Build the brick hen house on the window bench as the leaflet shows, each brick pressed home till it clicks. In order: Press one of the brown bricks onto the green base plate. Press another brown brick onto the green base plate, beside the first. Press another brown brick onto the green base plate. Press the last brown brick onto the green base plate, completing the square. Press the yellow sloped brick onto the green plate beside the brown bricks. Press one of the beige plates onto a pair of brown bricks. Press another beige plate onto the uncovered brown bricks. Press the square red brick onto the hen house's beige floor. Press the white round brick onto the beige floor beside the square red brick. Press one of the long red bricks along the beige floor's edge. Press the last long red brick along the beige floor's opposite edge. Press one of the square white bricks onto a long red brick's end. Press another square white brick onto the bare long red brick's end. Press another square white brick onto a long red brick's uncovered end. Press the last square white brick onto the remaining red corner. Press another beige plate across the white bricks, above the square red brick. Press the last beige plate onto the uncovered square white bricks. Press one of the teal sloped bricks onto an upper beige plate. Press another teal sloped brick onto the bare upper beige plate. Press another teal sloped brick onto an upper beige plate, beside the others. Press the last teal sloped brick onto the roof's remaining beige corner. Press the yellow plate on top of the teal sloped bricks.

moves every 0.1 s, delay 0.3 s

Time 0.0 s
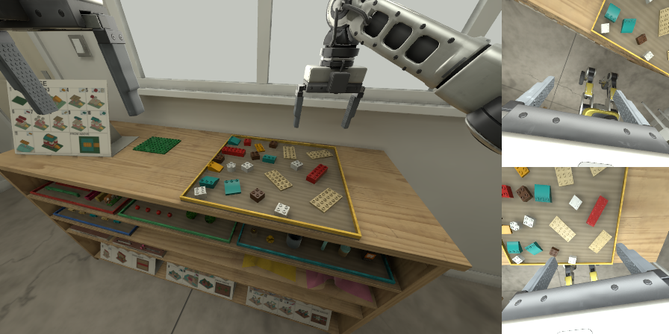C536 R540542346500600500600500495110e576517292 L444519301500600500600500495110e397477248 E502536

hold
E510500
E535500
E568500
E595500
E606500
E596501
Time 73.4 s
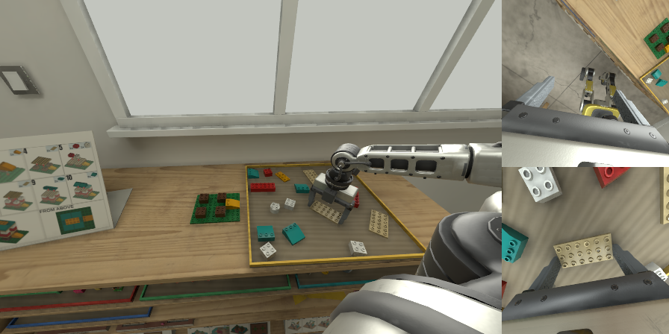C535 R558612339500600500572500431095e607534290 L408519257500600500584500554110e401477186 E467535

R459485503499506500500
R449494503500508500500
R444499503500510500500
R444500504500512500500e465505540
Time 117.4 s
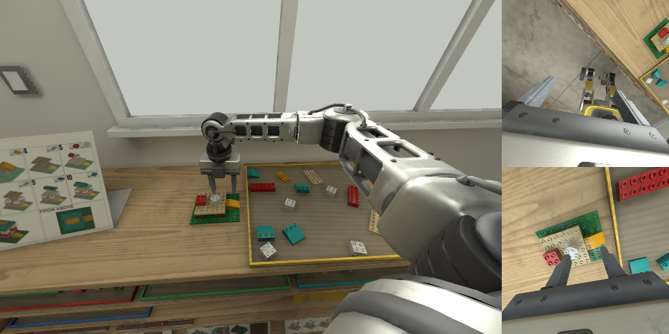C535 R480596348500600500600500491079e552536330 L408519257500600500584500554110e401477186 E467535

R554503505500527499500
R554504505500528500500
R555503505500530500500
R555503504499531499500
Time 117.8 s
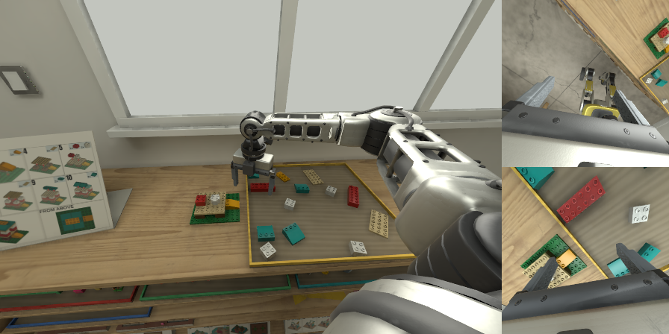C535 R503596350500600500589500454110e573536323 L408519257500600500584500554110e401477186 E467535

R554503505499531499500
R554503505500530500500
R554503505500530500500
R554503504500530500500
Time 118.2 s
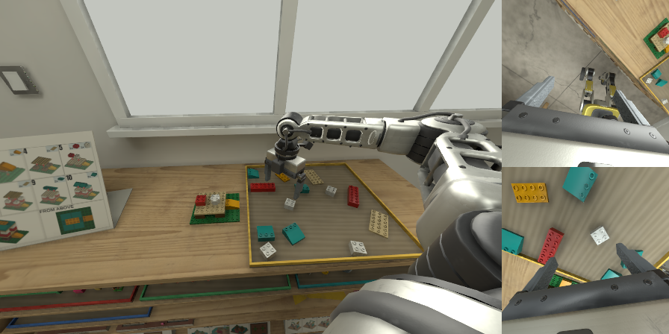C535 R527597352500600500559500419110e590537312 L408519257500600500584500554110e401477186 E467535

R554503505500530500500
R554503505500528500500
R554503505500526499500
R554503505500525499500
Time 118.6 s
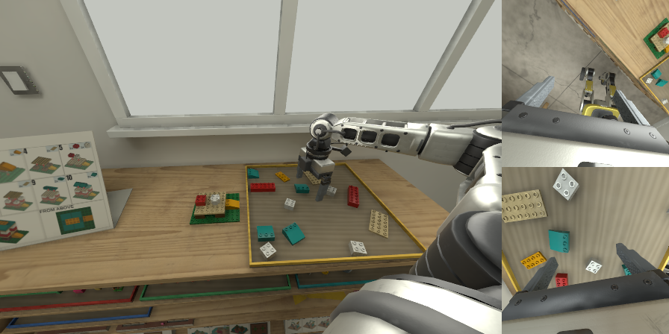C535 R551599354499600500517500401110e601536300 L408519257500600500584500554110e401477186 E467535

R553503505500523500500e510501483 Le499500500
R547503504500519500500
R538505503500514500500
R527508502500510499500
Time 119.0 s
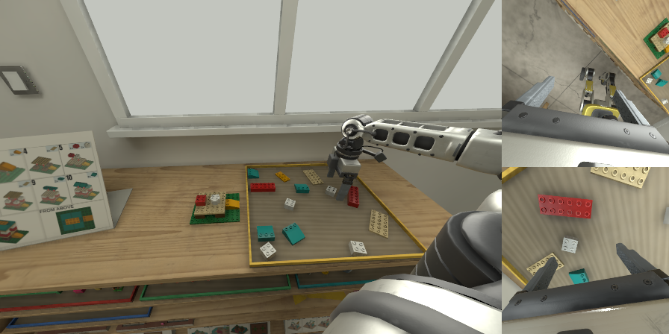C535 R575600356500600500477500403110e607535291 L408519257500600500584500554110e401477186 E467535

R517509502500506499500
R508506501500503499500
hold
hold
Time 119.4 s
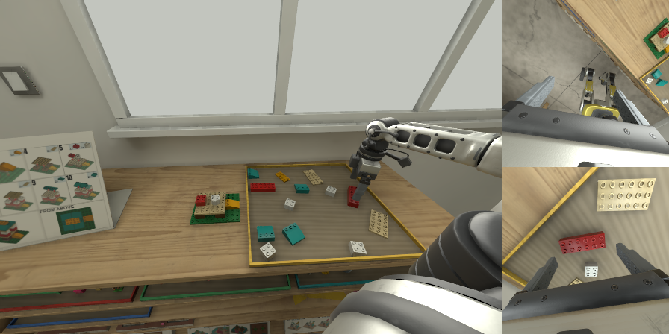C535 R590603357500600500458500409110e608535288 L408519257500600500584500554110e401477186 E467535

hold
hold
R499507499
R498514498500501501500
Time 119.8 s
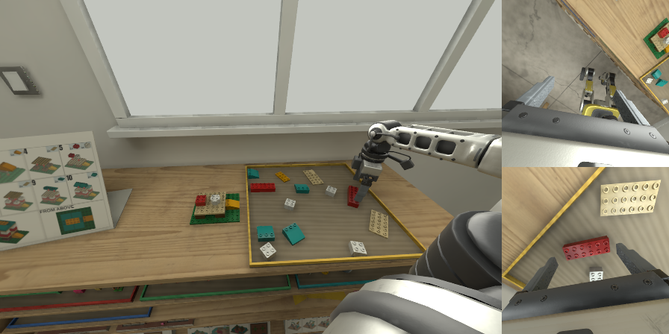C535 R591604357500600500457500410110e608535288 L408519257500600500584500554110e401477186 E467535

R499516498
R500515499500500500500
R500513500
R500509500
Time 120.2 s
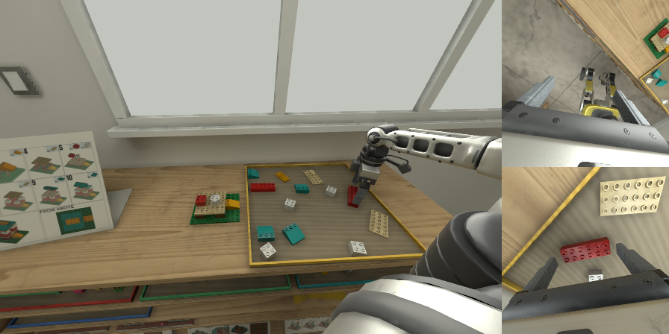C535 R591608356500600500456500410110e607535289 L408519257500600500584500554110e401477186 E467535

R500504500
hold
hold
R500500500500500500460
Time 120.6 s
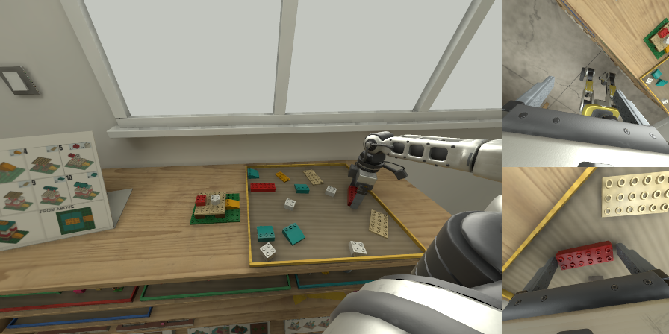C535 R590613356500600500456500410110e607535290 L408519257500600500584500554110e401477186 E467535

R500500500500500500460
R500500500500500500460
R500500500500500500490
R500500500500500500490
R500500500500500500490
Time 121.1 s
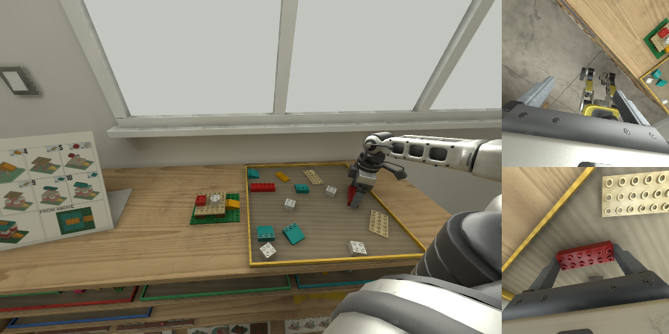C535 R590613356500600500456500410095e607535290 L408519257500600500584500554110e401477186 E467535

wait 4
R500491500
R498481500
R487476500500496500500
R474477499500492500500
R459483499500486500500
R449491499500481500500
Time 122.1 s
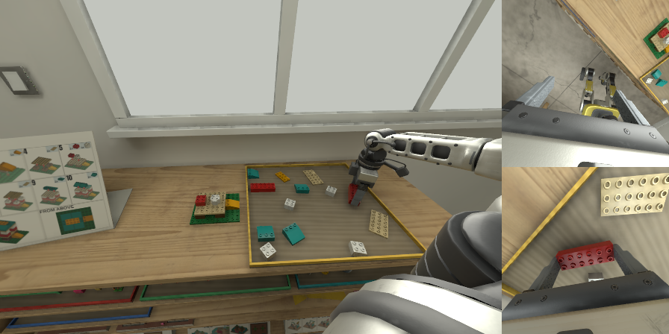C535 R590607356500600500457500410095e607535289 L408519257500600500584500554110e401477186 E467535

R445496499500478500500
R444497499499476500500
R444497499499473500500
R444497499500472500500
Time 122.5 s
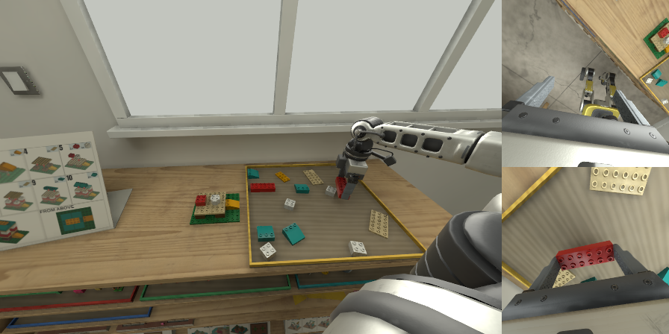C535 R571601356500600500479500402095e604535295 L408519257500600500584500554110e401477186 E467535

R444497499500471501500
R444497499500470501500e473500529
R444497499500470500500e470498529
R444496499500470500500e466499528
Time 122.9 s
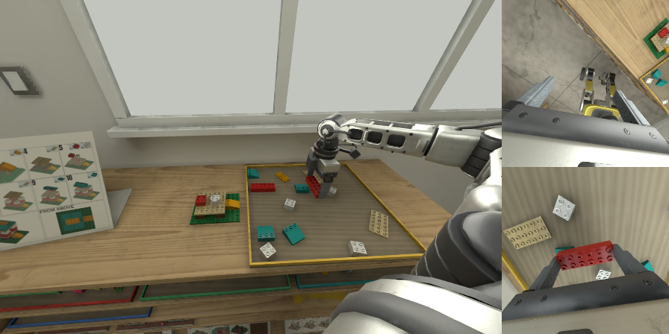C535 R546600356500600500520500402095e595537307 L408519257500600500584500554110e401477186 E467535

R445496499500469500500e464499526
R444496499500469501500
R444497499500470501500
R444497499500471500500
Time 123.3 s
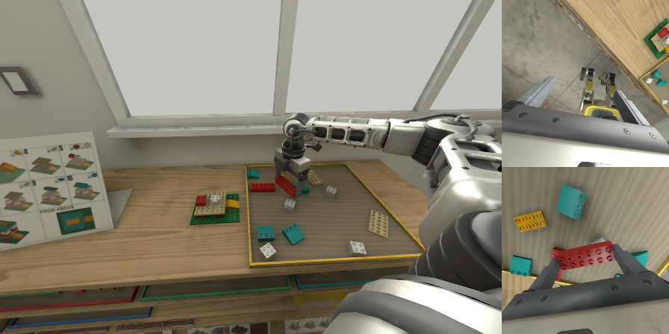C535 R522598356500600500562499421095e580536319 L408520257500600500584500554110e401477186 E467535

R445497499500472500500
R445497499500473501500
R444498499501475501500
R446499499501477500500
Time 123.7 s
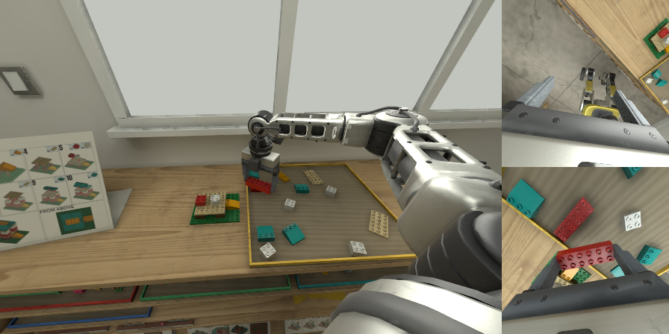C535 R497597355501600499590499457095e560536328 L408519257500600500584500554110e401477186 E467535

R452501499500481500500
R460503499500486501500
R473505499501490501500
R484507500501493500500
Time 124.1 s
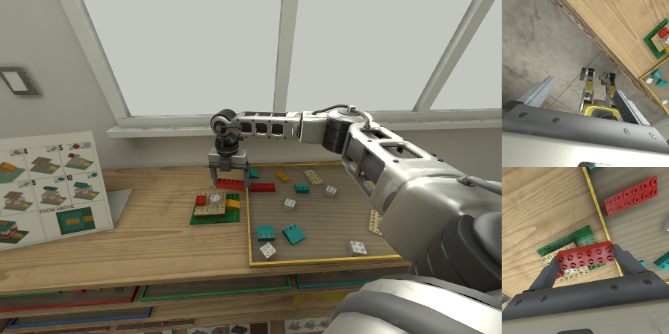C535 R473596355501600500600499492095e538537331 L408519257500600500584500554110e401477186 E467535

R492506500
R496503500
hold
hold
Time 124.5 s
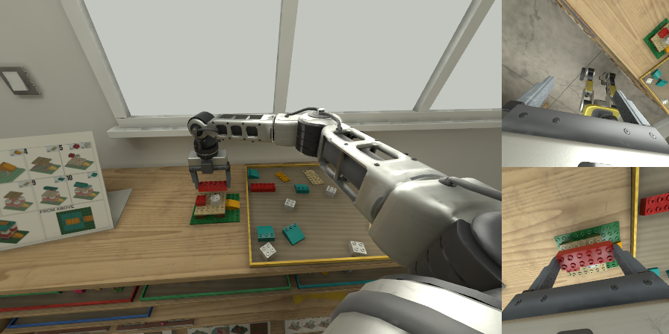C535 R463599355501600500600499506095e530539330 L408519257500600500584500554110e401477186 E467535

hold
hold
R500500500
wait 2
R499503500499500500500
R498506500498500500500
R498511500
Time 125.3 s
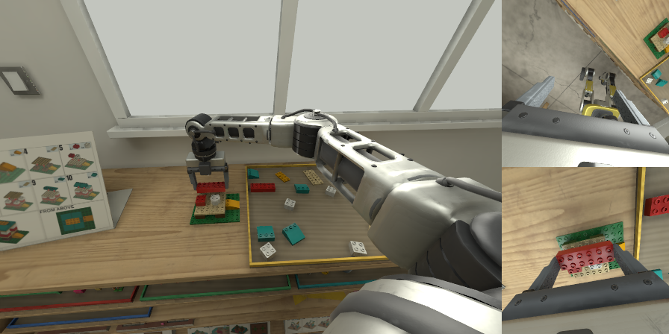C535 R462599355500600500600500506095e529539330 L408519257500600500584500554110e401477186 E467535

R499515500
R500512499
R500505500
R500502499
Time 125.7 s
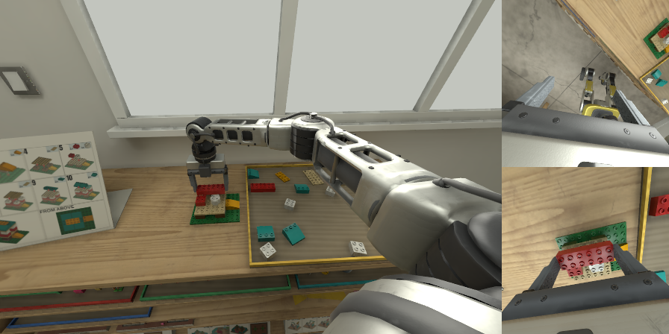C535 R462604355501600498600500506095e528541329 L408519257500600500584500554110e401477186 E467535

R500502499
R499502500
hold
R499501499
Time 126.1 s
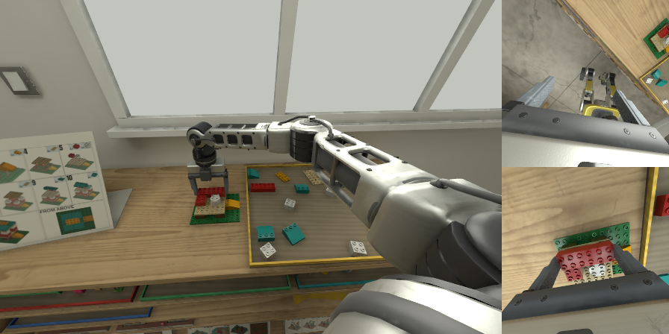C535 R461605355500600499600500506095e528542329 L408519257500600500584500554110e401477186 E467535

R500501498
R501501498
R503502499
R502502501
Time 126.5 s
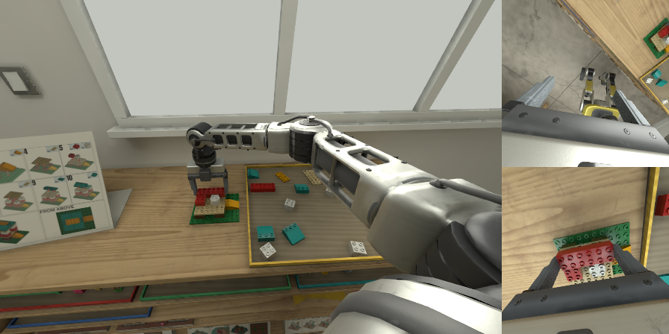C535 R461605354500600499600500506095e528542329 L408519257500600500584500554110e401477186 E467535

R501502502
R500502502
R499502501
R499506500
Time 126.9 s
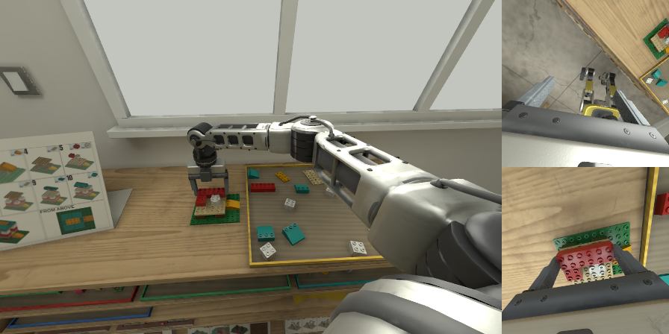C535 R462605354500600498600500506095e528542330 L408519257500600500584500554110e401477186 E467535

R499509500
R500513500
R500517500
R500520500
R500523500
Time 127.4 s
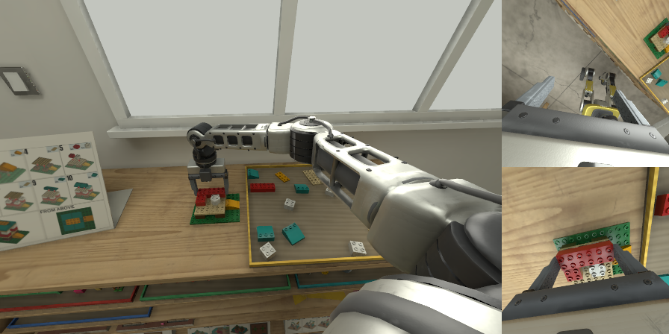C535 R461606355500600499600500506095e528542330 L408519257500600500584500554110e401477187 E467535

R500521499
hold
hold
R500511499
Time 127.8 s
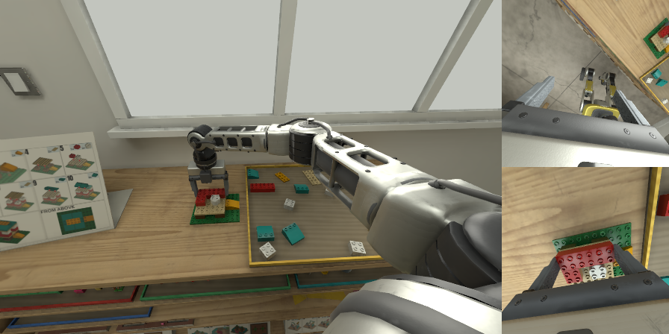C535 R461607355500600499600500506095e527543330 L408520257500600500584500554110e401477187 E467535

R500503499
R500500499
R500497499
hold
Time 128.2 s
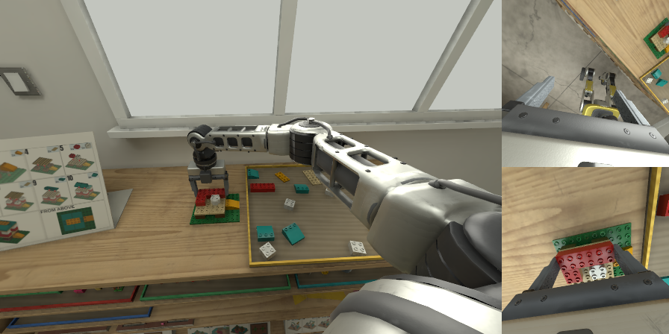C535 R462607355500600500600500506095e528542329 L408520257500600500584500554110e401477186 E467535

R499497500
hold
hold
R500501500
